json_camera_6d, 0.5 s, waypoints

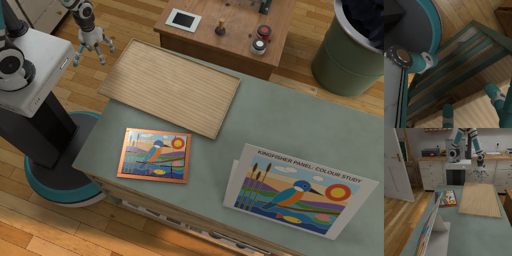R -432 -348 1327, -5 43 90, 92 38 -13, 94, tips 0 -35 147, 112 -36 129, 38 52 152, -39 53 152, -112 -36 129. Base. Camera 1113, 4 -43 -90
{"arm": {"position": [-0.432, -0.348, 1.327], "rotation": [0.397, -0.819, 0.414, 0.917, 0.377, -0.133], "gripper": 0.094, "thumb": [0.000, -0.035, 0.147], "index": [0.112, -0.036, 0.129], "middle": [0.038, 0.052, 0.152], "ring": [-0.039, 0.053, 0.152], "little": [-0.112, -0.036, 0.129]}, "base": [0.000, 0.000, 0.000]}

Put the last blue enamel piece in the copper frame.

{"arm": {"position": [-0.434, -0.343, 1.347], "rotation": [0.397, -0.819, 0.414, 0.917, 0.377, -0.133], "gripper": 0.123, "thumb": [0.000, -0.034, 0.146], "index": [0.112, -0.036, 0.130], "middle": [0.051, 0.070, 0.147], "ring": [-0.051, 0.070, 0.148], "little": [-0.112, -0.036, 0.129]}, "base": [0.000, 0.000, 0.000]}
